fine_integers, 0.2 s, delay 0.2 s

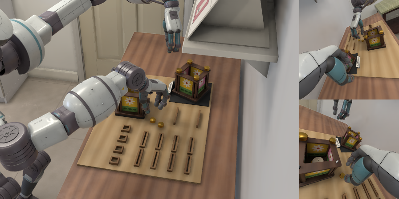R 752 228 89, 0 3 -100, 39 92 3, 33, tips 21 31 153, 34 85 155, 9 85 154. L 655 559 166, -1 -1 -100, -72 69 0, 29, tips 21 -33 153, 34 -83 155, 9 -83 154. Base. Camera 1351 -858 1114, -39 68 -62, 87 49 0
75180,22759,8909,-6273,-30713,-445,3349,2091,3124,15344,3388,8494,15466,899,8532,15422,65522,55863,16633,12242,-28753,123,2892,2143,-3349,15345,3373,-8254,15498,921,-8308,15412,0,0,0

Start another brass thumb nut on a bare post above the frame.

75128,22785,5728,-1860,-31253,-420,3353,2108,3117,15341,3383,8453,15465,896,8540,15418,65505,55862,16640,12239,-28752,122,2887,2132,-3361,15344,3370,-8259,15496,873,-8350,15409,-11,5,1
